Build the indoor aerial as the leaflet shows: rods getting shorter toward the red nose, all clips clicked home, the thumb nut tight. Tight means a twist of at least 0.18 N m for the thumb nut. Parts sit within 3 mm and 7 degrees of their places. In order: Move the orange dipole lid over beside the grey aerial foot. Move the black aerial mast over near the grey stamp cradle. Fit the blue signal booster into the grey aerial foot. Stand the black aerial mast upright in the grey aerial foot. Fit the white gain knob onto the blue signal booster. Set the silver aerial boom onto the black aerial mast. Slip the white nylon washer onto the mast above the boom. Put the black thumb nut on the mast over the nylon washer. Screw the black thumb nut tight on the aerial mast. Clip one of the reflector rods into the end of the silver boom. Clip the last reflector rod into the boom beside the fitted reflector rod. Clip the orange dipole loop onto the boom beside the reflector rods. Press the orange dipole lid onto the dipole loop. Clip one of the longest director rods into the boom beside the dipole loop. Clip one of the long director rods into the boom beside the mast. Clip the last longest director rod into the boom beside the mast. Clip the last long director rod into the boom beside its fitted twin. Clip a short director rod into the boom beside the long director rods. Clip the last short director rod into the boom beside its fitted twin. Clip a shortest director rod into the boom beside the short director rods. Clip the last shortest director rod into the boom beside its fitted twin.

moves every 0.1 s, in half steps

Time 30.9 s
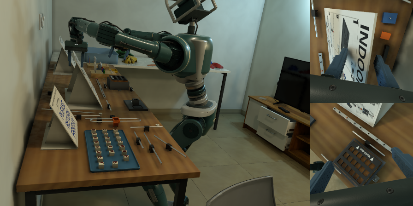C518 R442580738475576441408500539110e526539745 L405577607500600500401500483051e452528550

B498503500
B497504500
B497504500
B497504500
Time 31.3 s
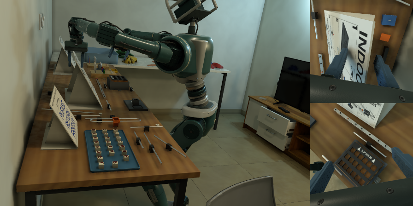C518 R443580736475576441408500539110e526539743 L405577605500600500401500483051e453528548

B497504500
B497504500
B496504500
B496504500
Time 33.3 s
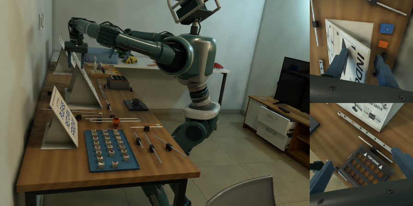C518 R445580729475576441408500539110e528539735 L407577598500600500401500483051e455528541

L500476500
L498450501
L487426504507500502500
L473424506515500502500
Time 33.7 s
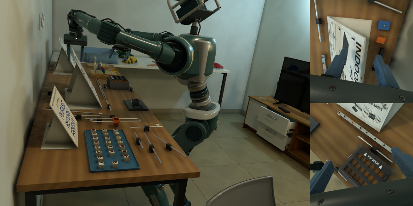C518 R445580729475576441408500539110e528539735 L405566598499600503401499483051e455525542

L454446505526500505500
L440476507535500506500
L436502508537500506500
L438520510537500506500
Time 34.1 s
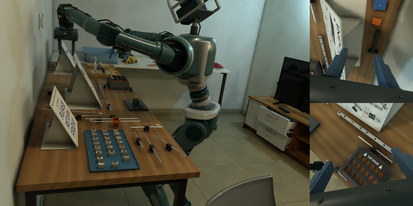C518 R445580729475576441408500539110e528539735 L393561600496596527401500483051e454527543

L450552508531500506500e495536489
L462584505522500504500e498542486
L470606503518500503500
L474612503516500504500
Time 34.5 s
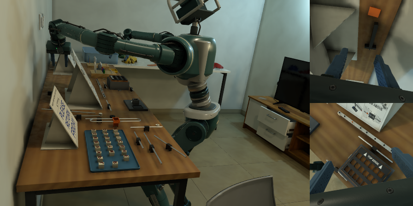C518 R445580729475576441408500539110e528539735 L386576601494591541401500484051e453536541

L476610503516498504500
L476610503516498504500
L475610501515500502500
L476606503515500502500
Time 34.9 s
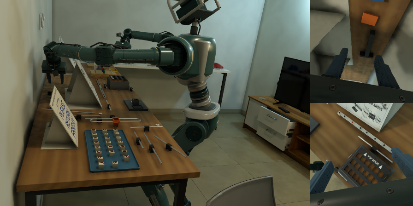C518 R445580729475576441408500539110e528539735 L380602602492585552401501483051e453549541

L482586501511500503500
L488562501507500502500e499530519
L492532502504500501500
hold
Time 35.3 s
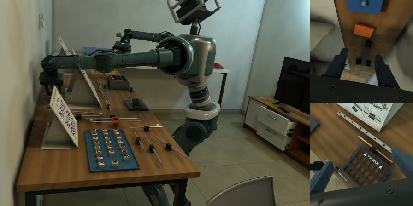C518 R445580729475576441408500539110e528539735 L377614602491582556401501483051e452557546

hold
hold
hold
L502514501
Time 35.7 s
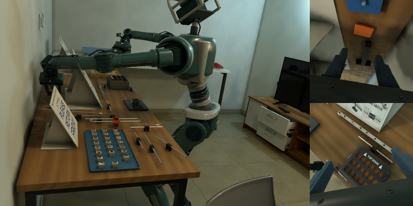C518 R445580729475576441408500539110e528539735 L377613602491582556401500483051e452557546

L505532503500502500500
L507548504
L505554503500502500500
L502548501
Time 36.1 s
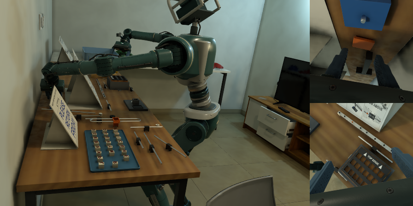C518 R445580729475576441408500539110e528539735 L378623603492582557401500485051e452561548

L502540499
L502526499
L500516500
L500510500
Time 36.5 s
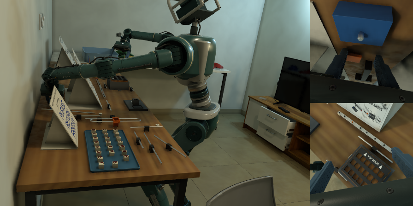C518 R445580729475576441408500539110e528539735 L378628603491582557401500485051e453565550

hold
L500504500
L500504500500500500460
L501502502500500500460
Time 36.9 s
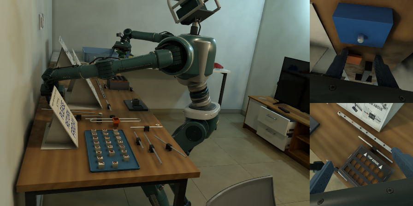C518 R445580729475576441408500539110e528539735 L379628603492582557401501485045e453565551

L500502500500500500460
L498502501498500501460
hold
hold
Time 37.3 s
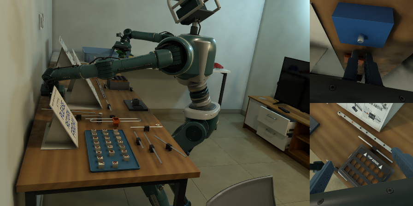C518 R445580729475576441408500539110e528539735 L379629603492582556401500485011e453565551

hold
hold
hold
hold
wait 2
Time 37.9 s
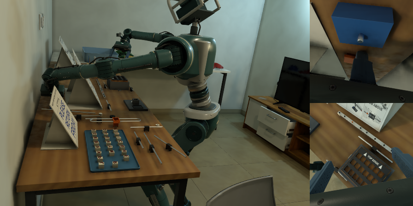C518 R445580729475576441408500539110e528539735 L378629603492582556401500485000e453565551

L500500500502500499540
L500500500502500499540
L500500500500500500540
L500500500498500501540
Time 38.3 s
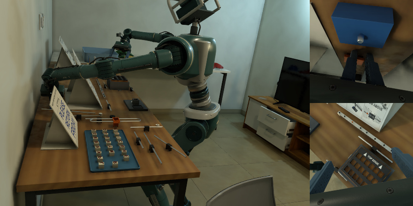C518 R445580729475576441408500539110e528539735 L378629603492582557401500485021e453565551

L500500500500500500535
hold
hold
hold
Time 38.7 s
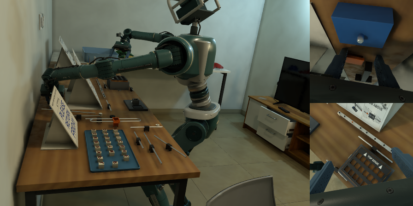C518 R445580729475576441408500539110e528539735 L378629603492582557401501485051e453565551

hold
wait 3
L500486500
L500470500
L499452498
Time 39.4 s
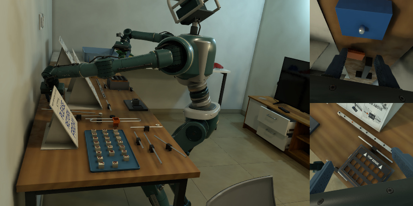C518 R445580729475576441408500539110e528539735 L379625603492582557401501485051e453564549

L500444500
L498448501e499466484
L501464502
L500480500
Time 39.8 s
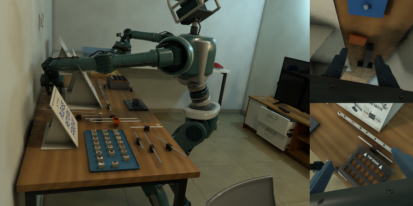C518 R445580729475576441408500539110e528539735 L378616603492582557401500485051e452558546

hold
hold
hold
L506492513501502502500
L512486526501504502500
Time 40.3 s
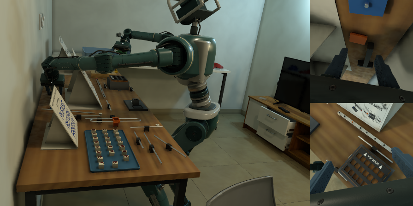C518 R445580729475576441408500539110e528539735 L379615604492582557401500485051e452557545

L512494526
L508508521500502500500
L505512511
hold
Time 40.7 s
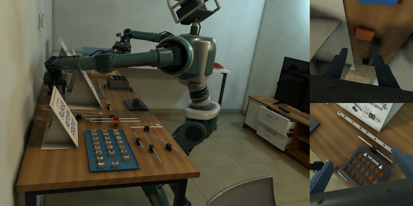C518 R445580729475576441408500539110e528539735 L381615608492582557401500487051e452557546

hold
hold
L500522500499498498500
L499546498
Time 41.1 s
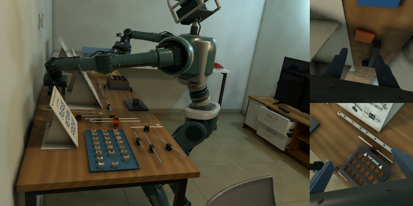C518 R445580729475576441408500539110e528539735 L381618608493582557401500486051e452558546

L500558500500498500500
L499552498
L500538500
L500522500
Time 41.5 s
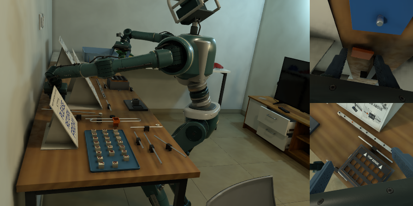C518 R445580729475576441408500539110e528539735 L381627608492582557401500486051e453564549

L500510500
hold
L500502500
L500500500500500500460
L500500500500500500460
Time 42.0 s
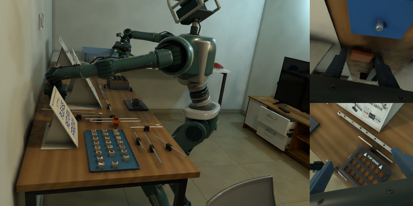C518 R445580729475576441408500539110e528539735 L381628608492582557401500486051e453564550

L500500500500500500460
L500500500500500500460
L500500500500500500490
L500500500500500500490
L500500500500500500490
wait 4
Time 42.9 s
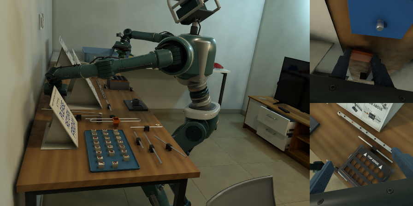C518 R445580729475576441408500539110e528539735 L381628608492582557401500486039e453564550

L500476500
L500446500
L498412499
L498394501e497442476
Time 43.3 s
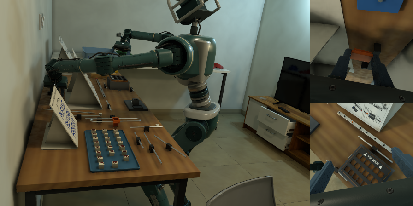C518 R445580729475576441408500539110e528539735 L381615608492582557401500486039e453560546

L498384501
L500382500
L500382500
L501382502
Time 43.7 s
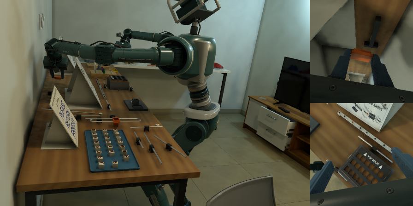C518 R445580729475576441408500539110e528539735 L381591608492582557401500486039e452548543

L505384503
L512386505500502500500e504446499
L521386506500504500500e506442498
L532390509500504500500
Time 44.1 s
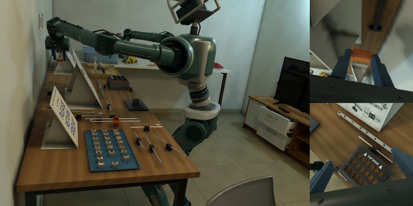C518 R445580729475576441408500539110e528539735 L384566609493582557401500487039e453537542

L554408515500506500500
L577432521500508500500
L597464526500512500500
L608494527499512498500
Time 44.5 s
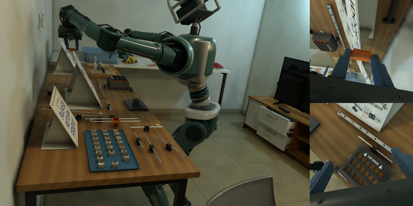C518 R445580729475576440408500539110e528539735 L401555613496582557400499493039e456531535

L610526528501512498500
L604548528502512499500
L597566524502514499500e520518461
L592572523499514498500e514520471
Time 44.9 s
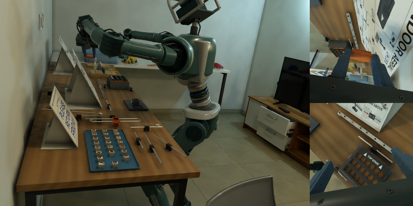C518 R445580729475576440408500539110e528539735 L422565619501582557400499502039e461535526

L589578520499514498500e512526476
L585582519500516500500e510524483
L582584518502516499500
L582584518502516499500
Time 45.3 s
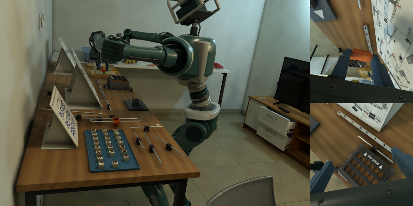C518 R445580729475576441408500539110e528540735 L440583623507582557401500513039e463540522

L578586517500516500500
L573590514499516498500
L561596509499518498500
L549606504500520500500
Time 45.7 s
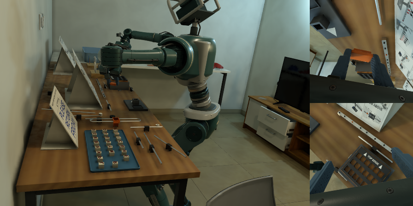C518 R445580729475576441408500539110e528539735 L454602625514582555403500525039e462546522

L536610502500520500500e492538515
L530606502500516500500e491536519
L519588501500510500500e492528517
L508566500
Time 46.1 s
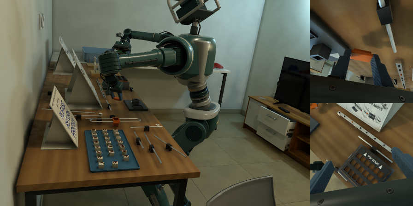C518 R445580729475576441408500539110e528539735 L459623626520582554406500535039e460554526

L500534500
hold
L499500498
L499500498500502500500
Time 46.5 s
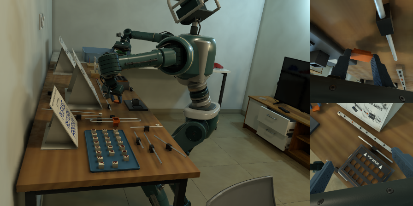C518 R445580729475576441408500539110e528539735 L459626625520582553406500535039e460556526

hold
L500498500500500500500
hold
hold
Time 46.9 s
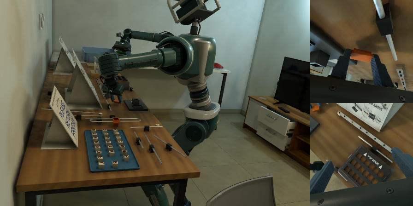C518 R445580729475576441408500539110e528539735 L459626625520582553406500535039e460556526

L498506501
L498512501
L498514501
L500510500
